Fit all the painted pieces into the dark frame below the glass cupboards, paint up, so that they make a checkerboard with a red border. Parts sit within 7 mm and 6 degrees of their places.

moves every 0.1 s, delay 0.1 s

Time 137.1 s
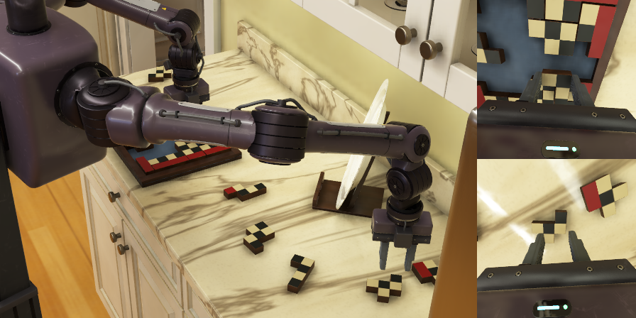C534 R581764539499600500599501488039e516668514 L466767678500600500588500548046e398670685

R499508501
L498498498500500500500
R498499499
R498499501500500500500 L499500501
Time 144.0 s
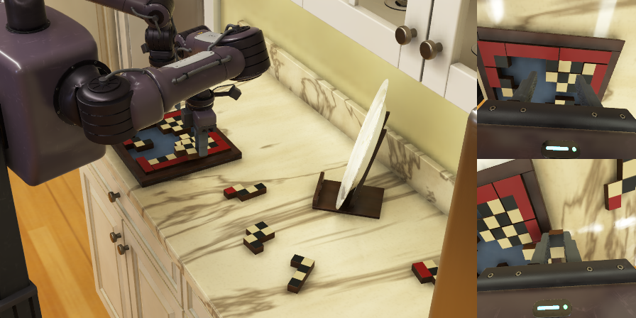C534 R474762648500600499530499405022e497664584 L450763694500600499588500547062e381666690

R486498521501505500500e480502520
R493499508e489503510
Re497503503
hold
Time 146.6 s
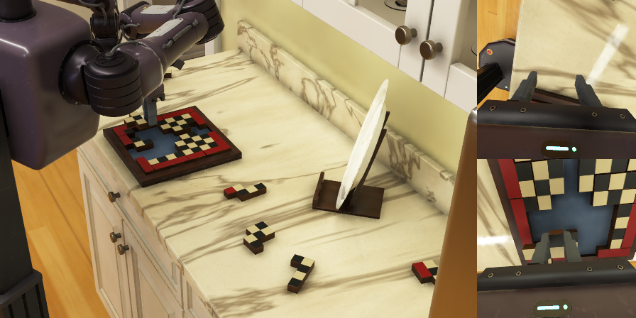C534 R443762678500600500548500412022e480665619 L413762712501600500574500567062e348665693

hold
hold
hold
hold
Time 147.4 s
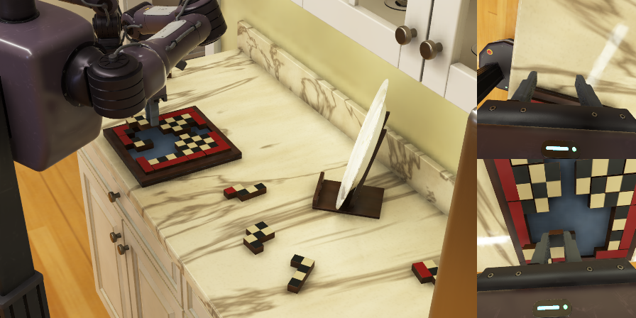C534 R443763678500600500548500412022e480665620 L414762712500600500574500567062e347665693

R500514497
R500511497
hold
hold
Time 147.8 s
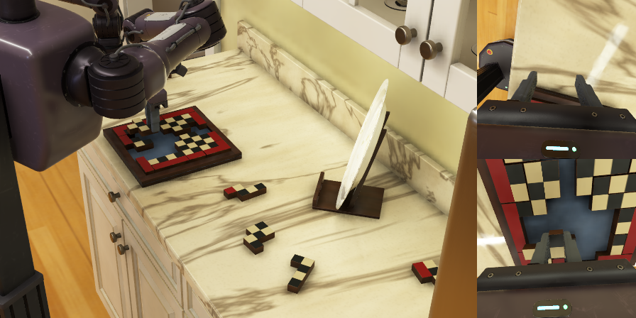C534 R443767678500600500548500412022e479668620 L413762712500600499574500567062e347666693

L500499498
hold
hold
hold
R499499499
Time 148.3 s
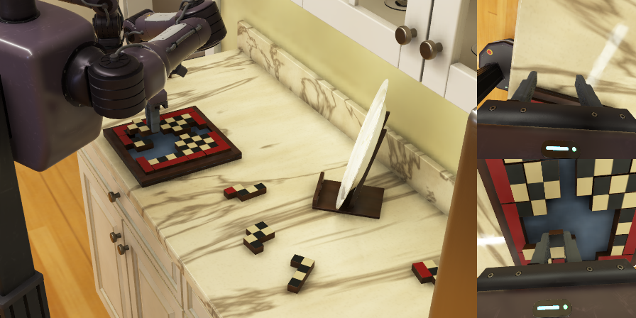C534 R443767678500600500548500412022e479668620 L413762712500600499574500567062e347666693

hold
R500499498
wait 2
R501500498
R501502498
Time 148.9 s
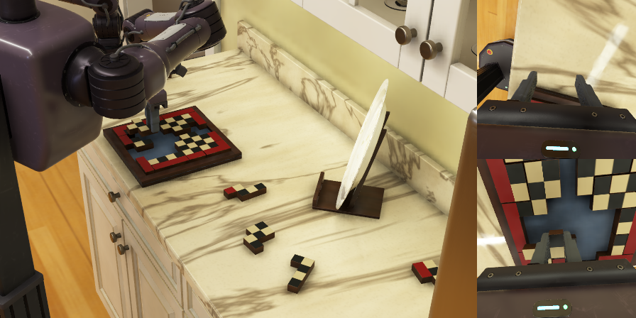C534 R443767678500600500548500412022e479668620 L413762712500600499574500567062e347666693

R501503498
R501503498501500500500
R500502498
R500502498
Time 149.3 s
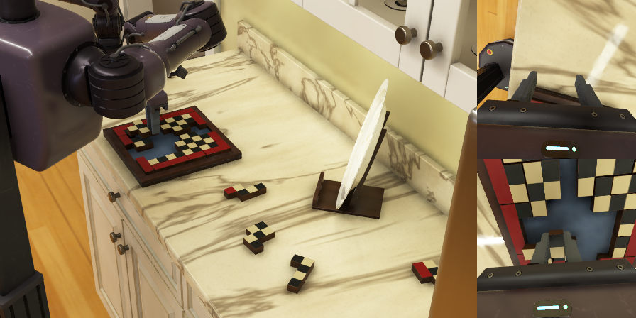C534 R443769678500600501548500412022e479669620 L413762712500600499574500567062e347666693

R501502498
R501503498
R500503498
R500504498
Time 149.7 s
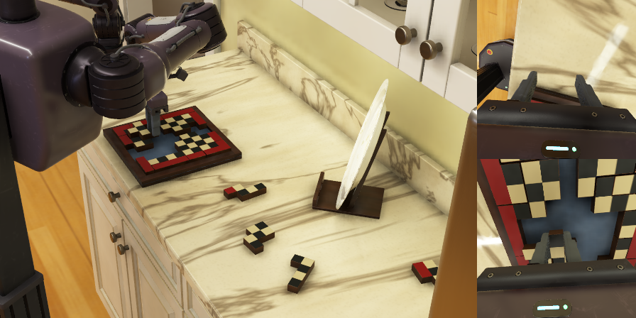C534 R443770678500600500548500412022e479670620 L413762712500600499574500567062e347666693

R500504498
R500504498
R499505498
R499505498
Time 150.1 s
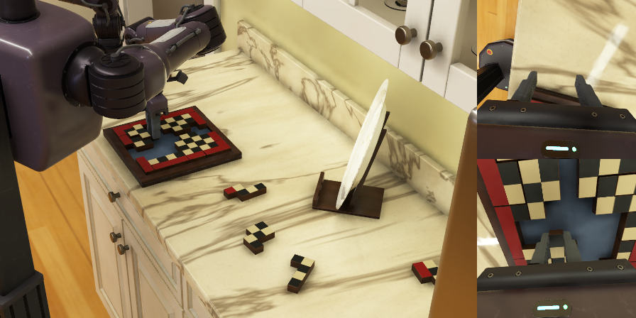C534 R443773678500600501548500412022e479671620 L413762712500600499574500567062e347666693

R499503498
hold
hold
R501499499500500500510
R501499499500500500507
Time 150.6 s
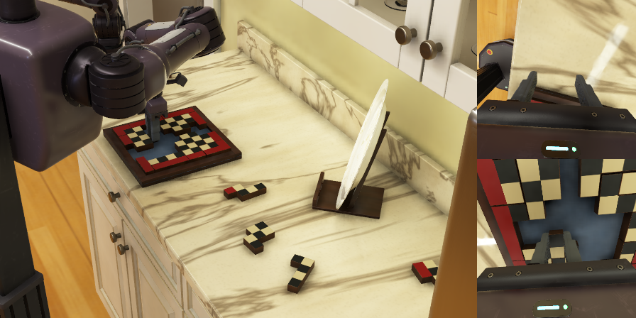C534 R443774678500600500548500412022e478672620 L413762712500600500574500567062e347666693

R500499498
hold
hold
hold
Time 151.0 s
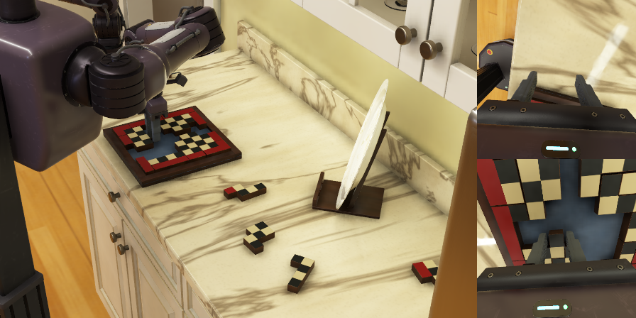C534 R443774678500600500548500412029e478672620 L413762712500600499574500567062e347666693

R500497498
R500486498
R503475496 L502499497
R514474483500495500500 L512499489500501500500
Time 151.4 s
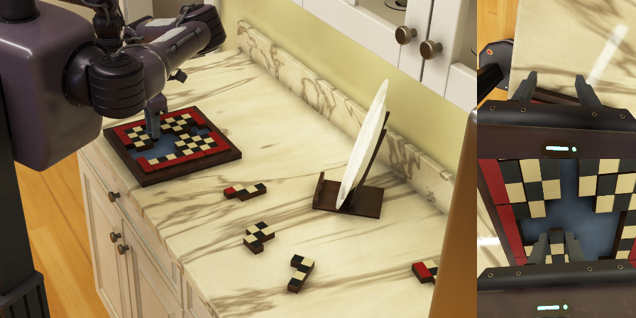C534 R443768677500600500548500412029e480668620 L414763712500600499574500567062e347666693

R527479469500490500517 L525499481500502500500
R536488459500487500500e537483471 L539498472501504500500
R541496453500486500526e538486465 L548498466501505500500
R542499452500485501500e536489461 L551499463500505500500e550499492
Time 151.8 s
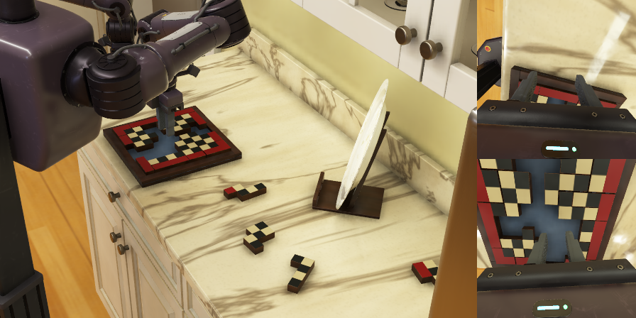C534 R455762664500600501561500421029e492662611 L427762703500600500577500563062e356666693

R540499453500484501536 L550500463500504500500e553495488
R539500453499484500500 L549499464500504500500e554498483
R540500453499485499521 L548499465500505500500e551502481
R540499453500485499500 L546499467500505500500e548505478
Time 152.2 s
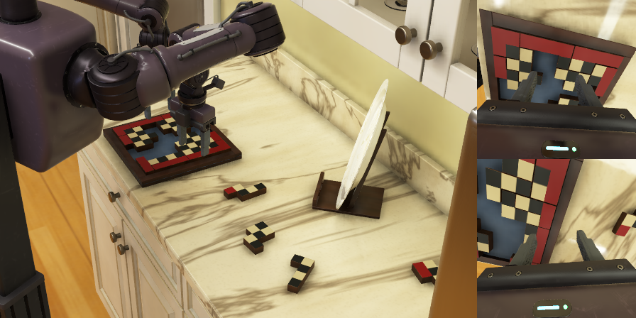C534 R477763641500600500580500440074e511656586 L452762685500600500582500557062e383665686

R539499454500485500508e519500446 L541499470501504500500e544505476
R536500456499486500500e516511445 L530500477500503500500e533505480
R533499462500487500503e511514449 L520499485500502499500
R524499472500490500500e505509463 L508499493
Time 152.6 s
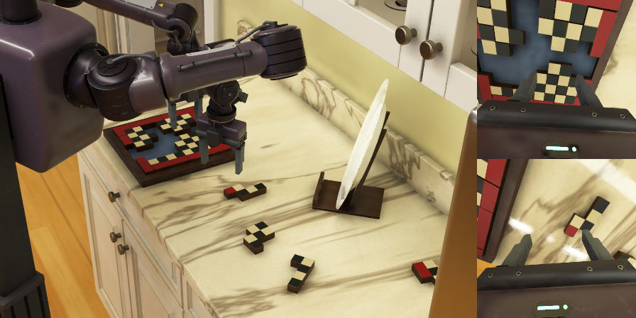C534 R492762624499600501590501457085e517657567 L466762676499600500585501553062e396667678

R515499482499494499500
R506499491499497499500
hold
hold
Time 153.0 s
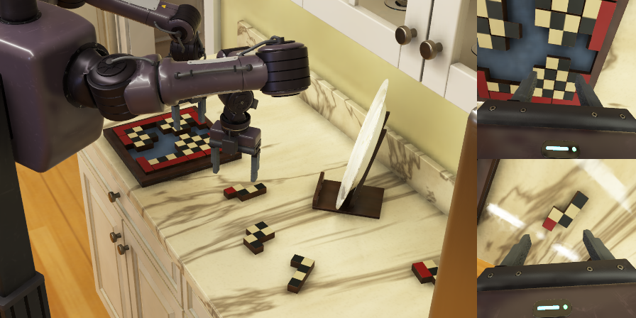C534 R498762617500600500594500465085e519659554 L467762675500600500585500553062e398667677

hold
hold
hold
L497499500
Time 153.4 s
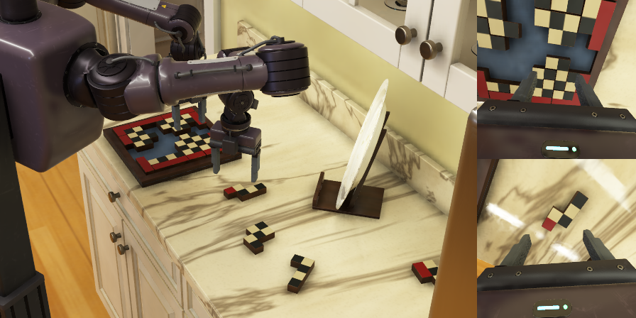C534 R498763617500600500593500464085e519659554 L468762675500600500585500553062e398667677

R497499501 L496500501
hold
hold
hold
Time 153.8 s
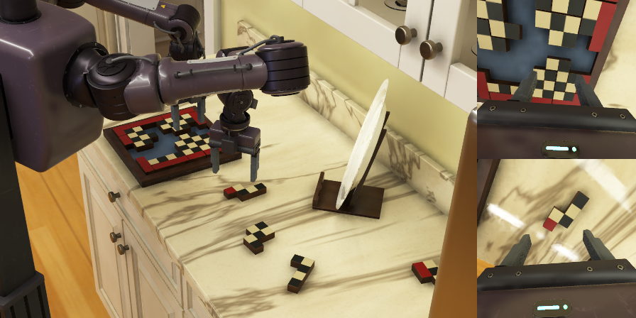C534 R498762617500600500593500464085e519659554 L467763675500600500585500553062e398667677

hold
B498496500
L498499500 B493487500
B488476500
B483466499
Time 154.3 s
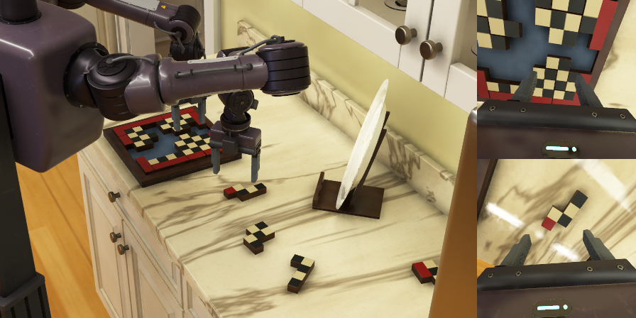C534 R499762616500600500593500464085e520659552 L468763674500600500585500553062e399667675

B479458499
B476452499
B474449499
B474448499
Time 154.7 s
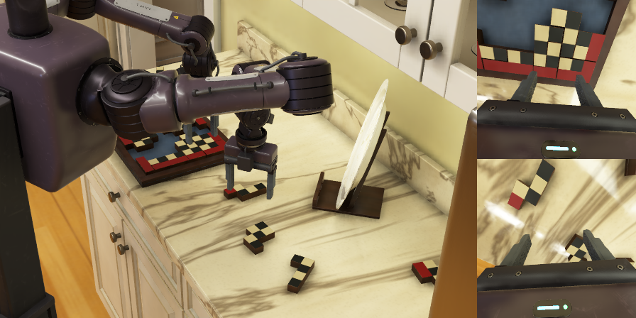C534 R510762594500600500593500464085e532659528 L480762652500600500585500552062e412667652

B475450499
B476453499
B479458499
B483466500
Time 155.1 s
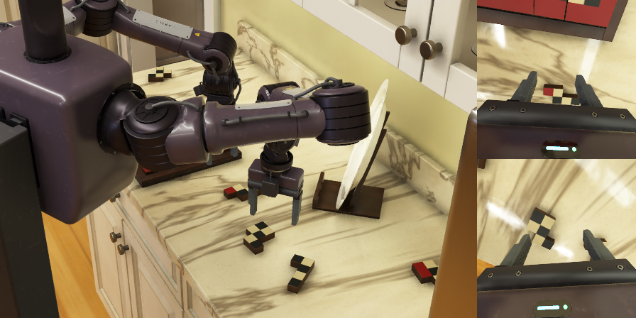C534 R522763572500600500593501464085e544659507 L492763630500600500585500552062e423667631

B488475500
B493485500
hold
hold
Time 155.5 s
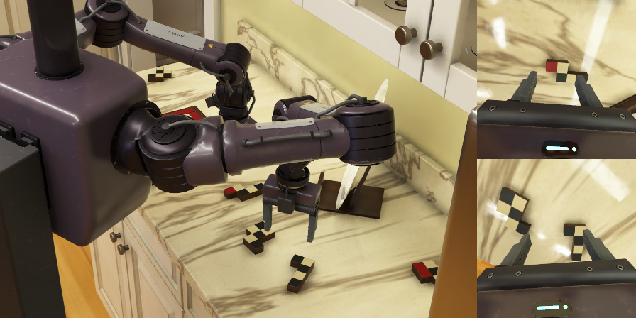C534 R528763562499600500593501464085e548659501 L497762620500600500585500552062e427667624

hold
hold
hold
hold
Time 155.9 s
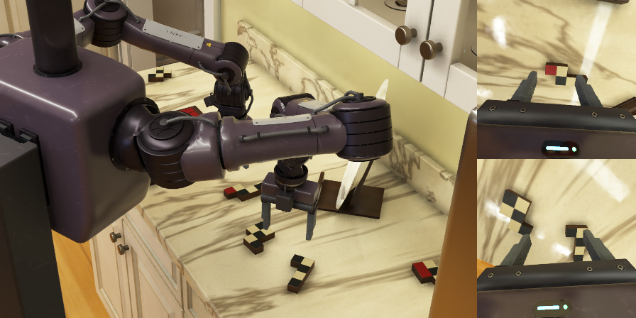C534 R527762564500600500593500464085e548659500 L496763622500600500585500552062e427667624

hold
hold
hold
hold
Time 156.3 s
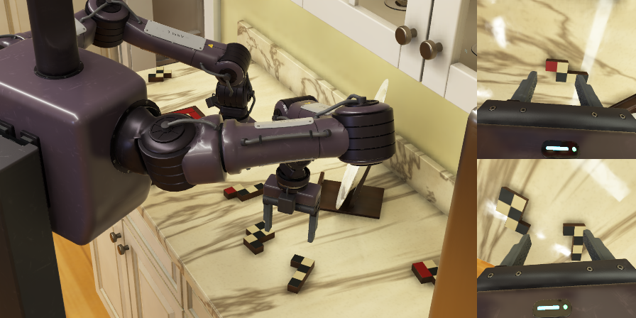C534 R527763563500600500593500464085e548659500 L497762621500600500585500552062e427667624

L498509499
L499519499
L499524499
L499523500
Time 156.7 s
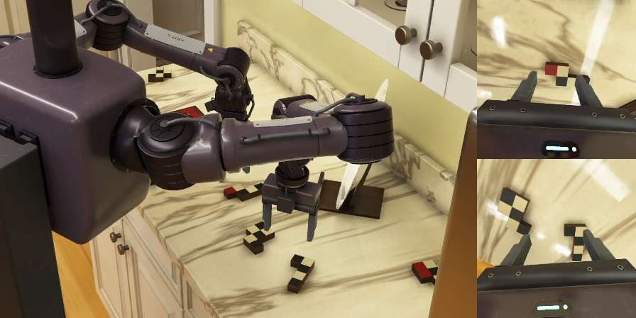C534 R527762563500600500593500464085e548659500 L497768621500600500585500552062e428671623

L498519500
L498514500500500499474
L498508499
hold
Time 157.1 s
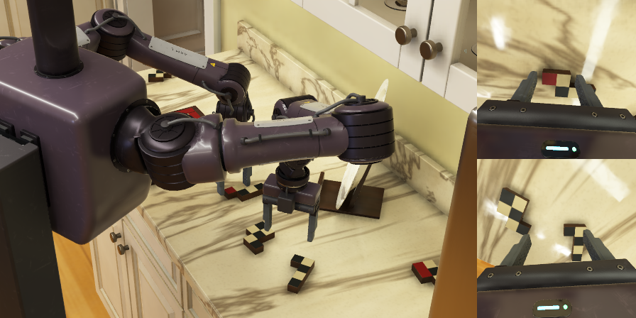C534 R527763563500600500593500464085e548659500 L497776621500600500585500552062e429675622

L499499499500500500500
hold
L498499500
hold
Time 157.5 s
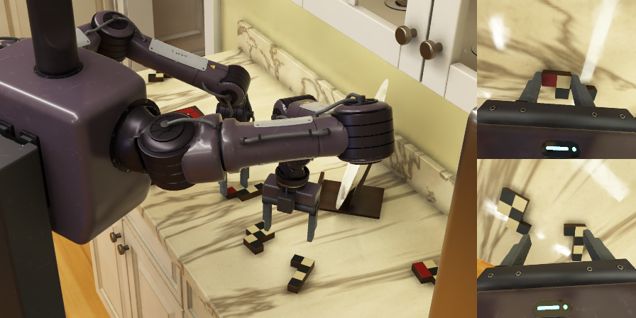C534 R527762563500600500593500464085e548659500 L497777621500600500585500552046e429675622

hold
R500499498 L498497499
R508499487500497500500e500508485 L498487499
R518499474500493500500e499511468 L497475500
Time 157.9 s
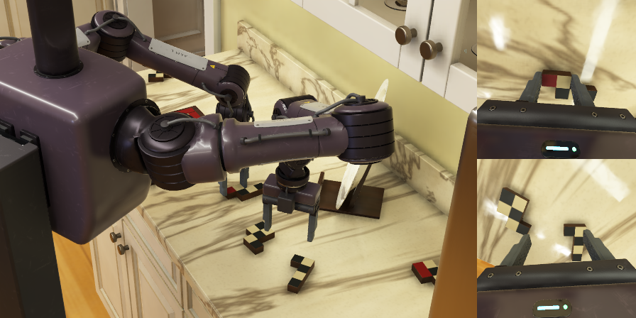C534 R528762562500600500594500465085e548661497 L497776621500600500585500552046e429674622

R529499462500491500500 L491467504
R536499454500489499500 L482468508
R540499453500487499500 L466480518500501500500
R544499459500487500500 L453493527e460491523
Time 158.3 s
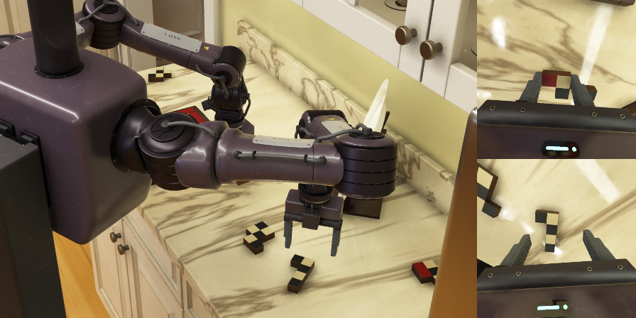C534 R540763547500600500597500477085e545664479 L494764623500600500585500552046e424668626

R550499473500487500500 L448500531499501500500e457492521
R557499487499487499500 L448501530499502500500
R561499499499488499500 L449500530
R561500507500488500500 L449500529500501501500
